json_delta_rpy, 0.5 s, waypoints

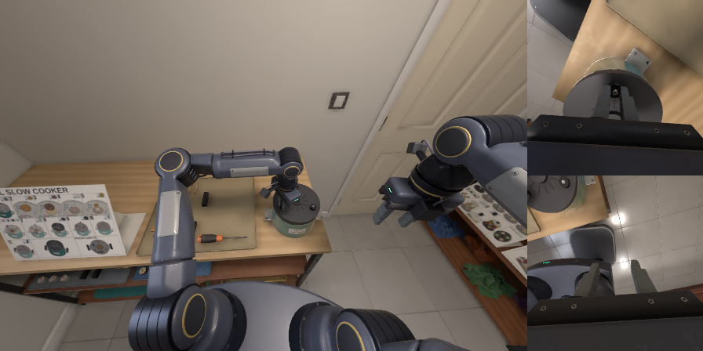R 282 -264 1222, 0 0 -100, 0 -100 0, 48. L 425 -25 1024, 0 0 -100, 80 60 0, 14. Base. Camera 51 8 1592, 67 8 -74, 11 -99 0

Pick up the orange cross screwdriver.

{"right": {"position": {"x": -0.3, "y": 0.1, "z": 0.2}}, "left": {"position": {"x": -16.7, "y": 45.3, "z": 28.0}, "rotation": {"roll": 0.0, "pitch": 0.0, "yaw": 23.4}, "grip": 0.42}, "base": {"forward": 0.1, "left": -0.2, "turn_left": 0.0}}
